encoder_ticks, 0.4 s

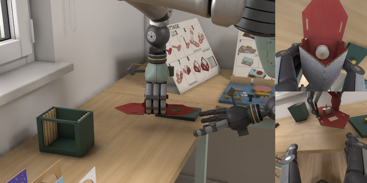R joints -36 21 -47 128 28 -13 86, 335 0 49, 85 40 -35, 38 -92 -13, 126, tips 0 -76 145, 23 74 147, 0 74 147, -23 74 147. L joints 100 13 -113 98 -68 6 -62, 494 29 93, 1 0 -100, 56 -83 1, 76, tips 0 49 145, 23 -45 147, 0 -45 147, -23 -44 147. Torso joints 725. Base. Camera -248 1003 550, 61 -72 -32, -77 -64 -1
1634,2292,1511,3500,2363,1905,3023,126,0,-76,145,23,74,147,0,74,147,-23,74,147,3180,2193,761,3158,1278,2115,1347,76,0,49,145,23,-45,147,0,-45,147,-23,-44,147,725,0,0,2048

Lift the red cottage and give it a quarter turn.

1634,2292,1511,3501,2363,1904,3023,126,0,-75,145,23,74,147,0,74,147,-23,74,147,3189,2258,780,3229,1256,2103,1547,61,0,27,143,23,-32,146,0,-30,145,-23,-29,146,724,0,0,2048
